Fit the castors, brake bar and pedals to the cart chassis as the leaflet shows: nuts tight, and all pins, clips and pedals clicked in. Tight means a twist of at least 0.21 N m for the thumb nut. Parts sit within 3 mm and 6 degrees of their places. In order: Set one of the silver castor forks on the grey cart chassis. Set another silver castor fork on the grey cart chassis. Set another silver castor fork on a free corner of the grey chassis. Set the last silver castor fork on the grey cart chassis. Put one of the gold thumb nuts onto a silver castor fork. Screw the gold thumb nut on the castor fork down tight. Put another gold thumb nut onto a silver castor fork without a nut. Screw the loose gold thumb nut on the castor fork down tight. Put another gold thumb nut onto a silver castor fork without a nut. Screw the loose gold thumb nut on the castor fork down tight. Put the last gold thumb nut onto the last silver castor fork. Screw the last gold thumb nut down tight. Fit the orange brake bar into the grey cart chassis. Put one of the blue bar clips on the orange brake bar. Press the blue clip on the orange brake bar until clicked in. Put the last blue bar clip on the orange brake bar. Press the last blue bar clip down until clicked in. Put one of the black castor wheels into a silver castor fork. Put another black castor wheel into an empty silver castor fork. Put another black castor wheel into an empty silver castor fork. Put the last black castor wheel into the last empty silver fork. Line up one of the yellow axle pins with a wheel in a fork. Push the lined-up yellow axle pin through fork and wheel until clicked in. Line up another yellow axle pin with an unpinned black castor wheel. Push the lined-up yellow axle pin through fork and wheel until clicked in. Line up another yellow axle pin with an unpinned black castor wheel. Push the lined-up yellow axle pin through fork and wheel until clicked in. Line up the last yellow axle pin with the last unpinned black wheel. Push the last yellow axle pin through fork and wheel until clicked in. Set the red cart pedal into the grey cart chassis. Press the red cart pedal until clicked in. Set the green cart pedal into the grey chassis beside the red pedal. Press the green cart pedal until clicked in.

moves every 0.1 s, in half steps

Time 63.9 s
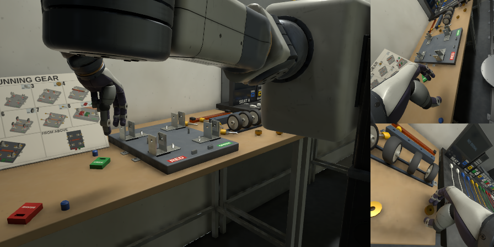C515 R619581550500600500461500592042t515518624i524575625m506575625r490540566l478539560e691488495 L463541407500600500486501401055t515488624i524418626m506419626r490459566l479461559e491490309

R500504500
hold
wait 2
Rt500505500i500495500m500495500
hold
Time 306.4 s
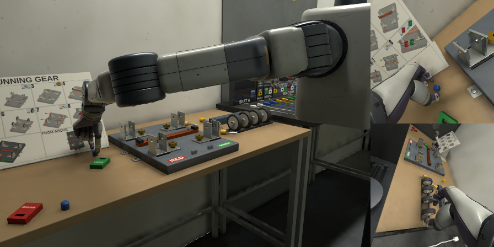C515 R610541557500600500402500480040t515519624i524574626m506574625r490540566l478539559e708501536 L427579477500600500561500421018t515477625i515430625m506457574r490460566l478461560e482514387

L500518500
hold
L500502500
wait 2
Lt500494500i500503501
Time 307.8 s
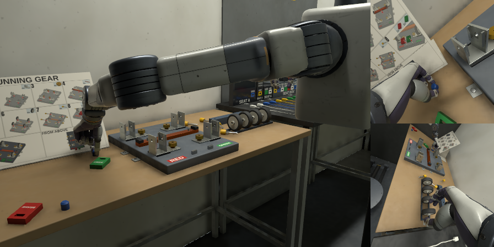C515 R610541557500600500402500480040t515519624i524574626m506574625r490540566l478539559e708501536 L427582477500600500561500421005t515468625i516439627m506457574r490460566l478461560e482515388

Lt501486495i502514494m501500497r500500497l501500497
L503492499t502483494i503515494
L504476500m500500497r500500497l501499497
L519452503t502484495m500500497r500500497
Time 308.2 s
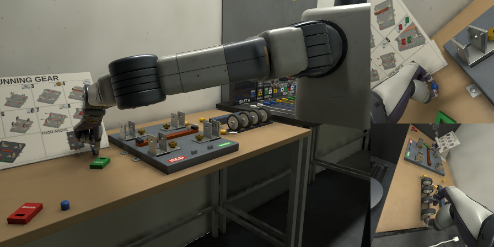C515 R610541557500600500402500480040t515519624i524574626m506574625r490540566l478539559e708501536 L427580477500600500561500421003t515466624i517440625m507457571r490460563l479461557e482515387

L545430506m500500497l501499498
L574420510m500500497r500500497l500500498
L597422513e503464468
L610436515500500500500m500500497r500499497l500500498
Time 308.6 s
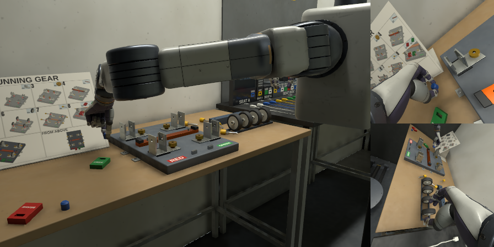C515 R610541557500600500402500480040t515519624i524574626m506574625r490540566l478539559e708501536 L440566479500600500561500421003t515466624i517440625m506456567r490460560l479460554e482509381

L619450515
L622474517i501515495m500500497r500499498l500499498
L622500517500500500500
L599526514
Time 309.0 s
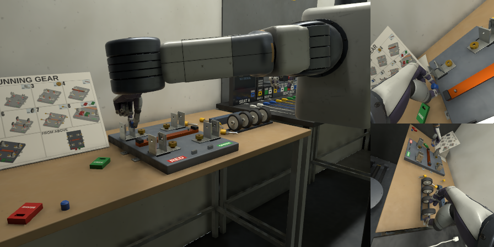C515 R610541557500600500402500480040t515519624i524574626m506574625r490540566l478539559e708501536 L463560482499600500562501421003t515466624i516440625m506456564r490459557l478459552e483507379

L561542510t503485495m500499499r500499499l500499499
L525540504
L506526501
L503512499t502485495m500499499r499499499
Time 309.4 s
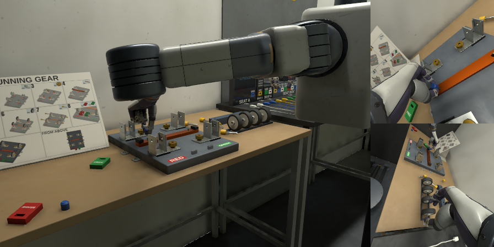C515 R610541557500600500402500480040t515519624i524574626m506574625r490540566l478539559e708501536 L471566483499600500562501421004t516466624i516440626m507455563r490458556l478458551e483510380

hold
hold
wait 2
L500500500
L503502499501498498500
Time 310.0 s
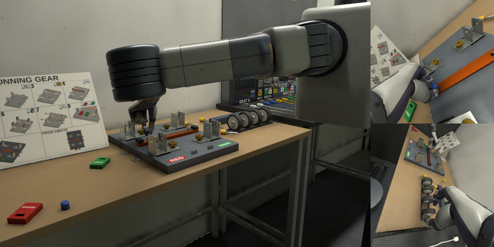C515 R610541557500600500402500480040t515519624i524574626m506574625r490540566l478539559e708501536 L471567483499600500562501421004t516466624i516440626m507455562r490457556l478458551e483510380

L503506499e499492502
L500510500e499494502
L500512500e500502500
L500512500
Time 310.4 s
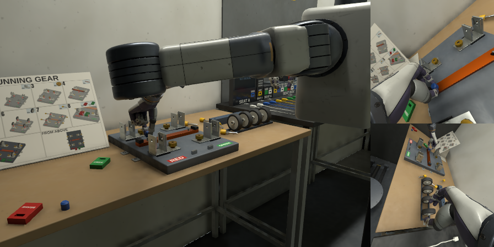C515 R610541557500600500402500480040t515519624i524574626m506574625r490540566l478539559e708501536 L472569483500600501562500422004t516466624i516440626m507455562r490457556l478458551e483510380

L500512500
L500512500
L500514500
L501516498
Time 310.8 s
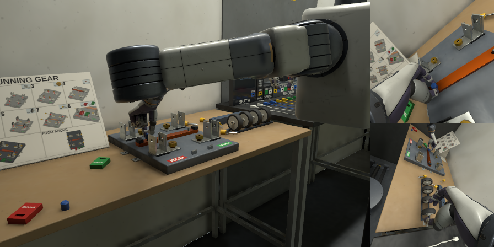C515 R610541557500600500402500480040t515519624i524574626m506574625r490540566l478539559e708501536 L472571483500600501562501422004t516466624i515440626m507455562r490457556l478458551e483511380

hold
hold
L500500500t501486496i503516494r500499500
hold
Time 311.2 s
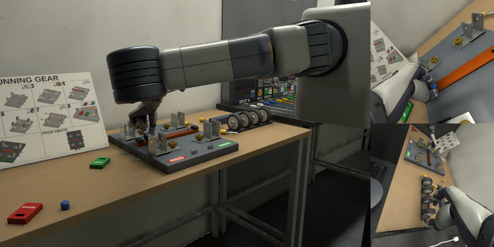C515 R610541557500600500402500480040t515519624i524574626m506574625r490540566l478539559e708501536 L472571483500600501562501422004t515466624i515440626m507455562r490457556l478458551e483511380

hold
hold
hold
hold
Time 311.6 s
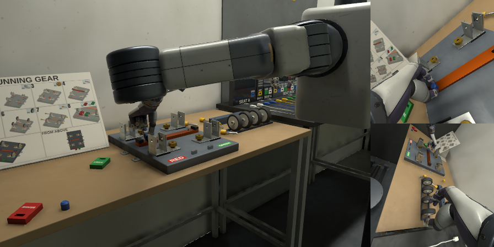C515 R610541557500600500402500480040t515519624i524574626m506574625r490540566l478539559e708501536 L471571483500600501562500422004t515466624i516440625m507455562r490457556l478458551e483511380

L503500499t501492497i501509497
Lt500499500i500501500
Lt500502500i500498500
Lt500504500i500497500
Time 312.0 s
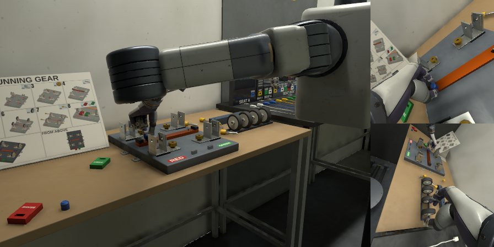C515 R610541557500600500402500480040t515519624i524574626m506574625r490540566l478539559e708501536 L472571483500600501562500422006t514467624i516438626m507455562r490457556l478458551e483511380

Lt501507500i500494499m500500502r500501502l500501501
Lm500500504r500502503l501502503
Li499496500m500502507r500502507l501502506
Lt500501500i499499500m500500506r500500505l501502504
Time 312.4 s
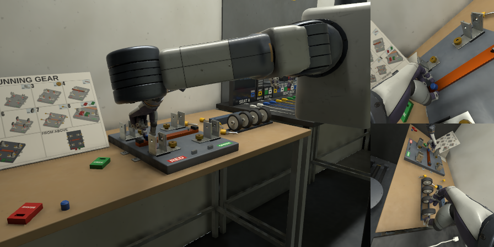C515 R610541557500600500402500480040t515519624i524574626m506574625r490540566l478539559e708501536 L472571482500600501562500422015t515474624i516432625m507455566r490459559l478460554e483511380

Lr500501503l500500502
Li500501500m500499503r500500502l500500502
L500494500r500500502
L500484500r500500502
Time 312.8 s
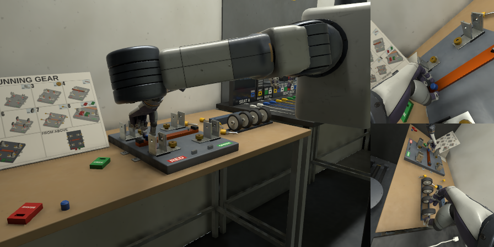C515 R610541557500600500402500480040t515519624i524574626m506574625r490540566l478539559e708501536 L472571482500600501562500422015t515474624i515432625m507455571r490459564l478461558e483511380

L500476500m500500502r500500502l501500502
L502478501497500501500
L502484501r500501501
L502492501m499501501r500501501
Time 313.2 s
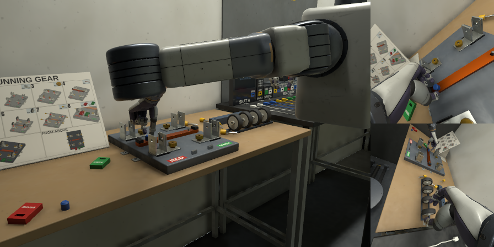C515 R610541557500600500402500480040t515519624i524574626m506574625r490540566l478539559e708501536 L472567482500600499562500422015t515474624i515432625m507455573r490459566l479461559e482510380

hold
Lm500501501
hold
Lt500496500i500504500
hold
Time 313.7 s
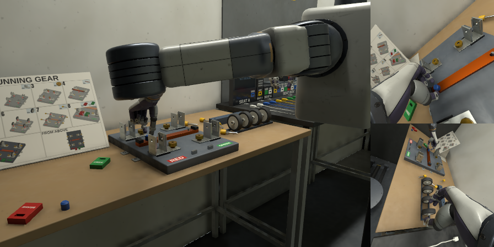C515 R610541557500600500402500480040t515519624i524574626m506574625r490540566l478539559e708501536 L472567482500600499562500422012t515472624i515434625m507456574r490460566l479461559e482510380

Lt500496500i500505500
Lt500496500i500505500
Li500505500
Lt500496500i501505500
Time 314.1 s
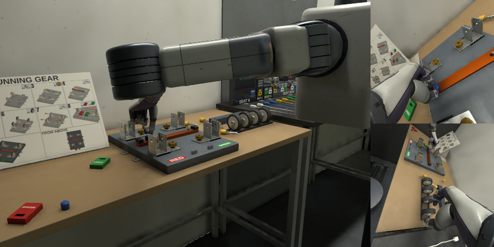C515 R610541557500600500402500480040t515519624i524574626m506574625r490540566l478539559e708501536 L472567482500600499562500422005t515468624i516440626m507456574r490460566l479461559e482510380

Lt500496500i501505500
L500498500t500496500i501505500
Lt500496500i500505500
Lt500496500i500505500
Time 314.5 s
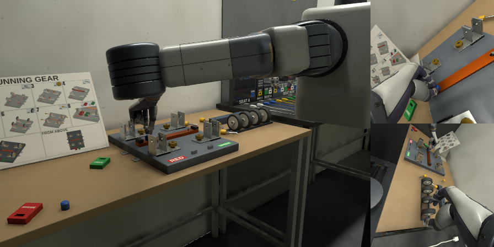C515 R610541557500600500402500480040t515519624i524574626m506574625r490540566l478539559e708501536 L472567482500600499562500422000t515463624i516446626m507456574r490460566l479461559e482510380

Lt500496500i500504500
Lt500496500
Lt500496500
Lt501490497i502512496m500500499r500500499l500500499
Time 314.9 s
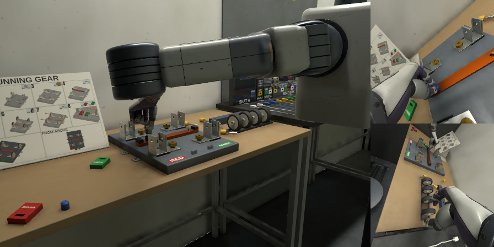C515 R610541557500600500402500480040t515519624i524574626m506574625r490540566l478539559e708501536 L472567482500600499562500422000t515460625i516448626m507456574r490460566l479461559e482510380

Lt502480492i504522491m500500497r500500497l500500497
Lt501489496i502513496l501500497
Lt500498499i500501500m500500497r500500497
Lt500498499i500499500m500500497r500500497l500499498
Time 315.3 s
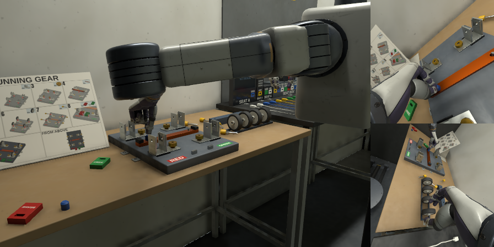C515 R610541557500600500402500480040t515519624i524574626m506574625r490540566l478539559e708501536 L472567482500600499562500422000t515460625i517449626m507456571r490460563l479461556e482510380

L500502500t500495498i501503499r500499498
L500506500m500500498
L500512500t500496499i500501500m499500500r500499500
L500514500m500500502r500500501l500500501
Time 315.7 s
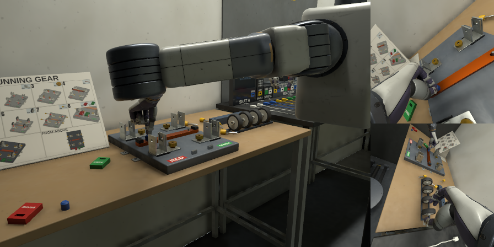C515 R610541557500600500402500480040t515519624i524574626m506574625r490540566l478539559e708501536 L472567483500600500562500422000t515461625i517450625m506456569r490459561l478460555e482510380

L500518500501500498500r500500502l500501502
L498524499t501495498i501502499m500500501r500500501l501500501
L497528496m500500499r500500499l501500500
L498530495t501491497i502507497m500500499r500500499
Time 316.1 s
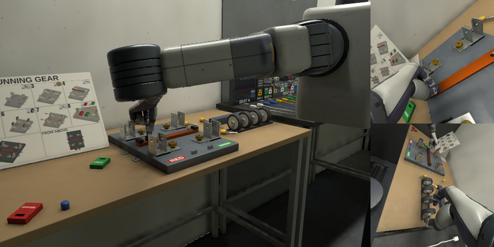C515 R610541557500600500402500480040t515519624i524574626m506574625r490540566l478539559e708501536 L472568483499600502562502422000t515463625i518452624m506456570r490459562l479460556e483511380

L500530496
L502532496496500498500t501489497i501506498m500500501r500500501l500500501
hold
L503530495
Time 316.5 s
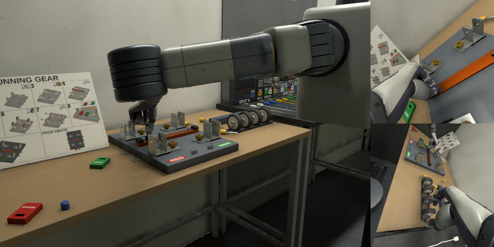C515 R610541557500600500402500480040t515519624i524574626m506574625r490540566l478539559e708501536 L472568483499600502562502422000t515463625i518453624m506456570r490459563l479460557e483511380

hold
Lt501488497i500507497
hold
L503534495t500493499i499500500m500500501
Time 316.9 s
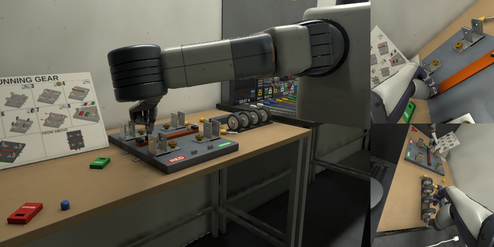C515 R610541557500600500402500480040t515519624i524574626m506574625r490540566l478539559e708501536 L472568483499600502562502421000t514462625i517452624m506456571r490459563l479460557e483511380

L501540494t502487496i501506498r500500501
L499546493t502488496i501508497
Li501507497
hold
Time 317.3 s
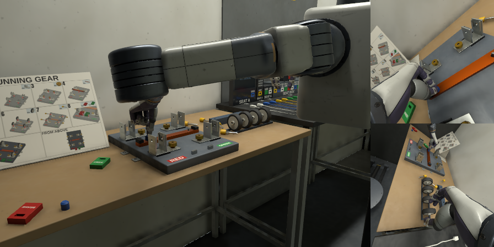C515 R611541557500600500402500480040t515519624i524574626m506574625r490540566l478539559e708501536 L472568483498600503562503421000t514463625i517454624m506456571r490459564l479460557e483511380

Lt502488497r500500499
hold
hold
L499548493
L499554493
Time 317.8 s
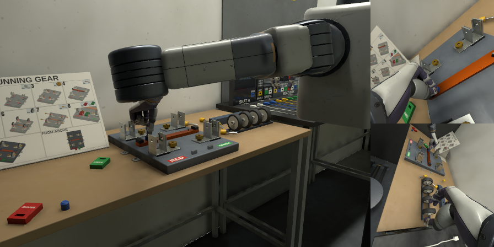C515 R611541557500600500402500480040t515519624i524574626m506574625r490540566l478539559e708501536 L472568484498600503562503422000t514464626i518454624m506456571r490459563l479460557e483511380

L501556494
hold
hold
L500558491
L500560491
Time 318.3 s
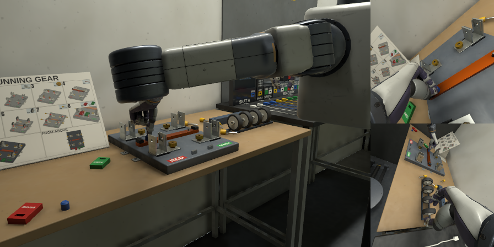C515 R611541556500600500402500480040t515519624i524574626m506574625r490540566l478539559e708501536 L472568484498600503562504422000t514464626i518454624m506456571r490459563l479460557e483511380

hold
hold
L501562494
L501564494
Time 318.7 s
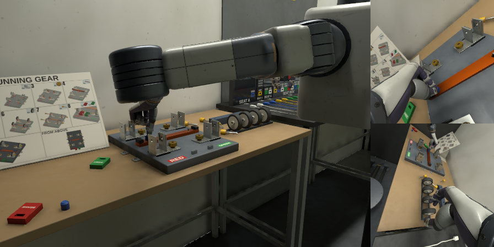C515 R611540556500600500402500480040t515519624i524574626m506574625r490540566l478539559e708501536 L472568484498600503562504422000t514464626i518455624m506456571r490459563l479460557e483512380

hold
hold
L500544491
L500526491
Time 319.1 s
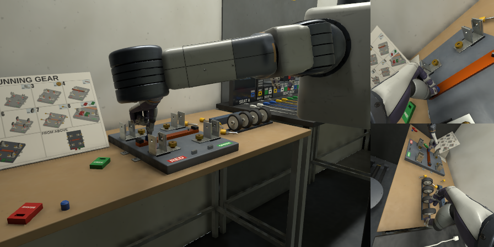C515 R611541557500600500402500480040t515519624i524574626m506574625r490540566l478539559e708501536 L472568483498600502562503422000t514464626i518455624m506456571r490459563l479460557e483512380

L499514493
L499506493
L501500494
L500498496
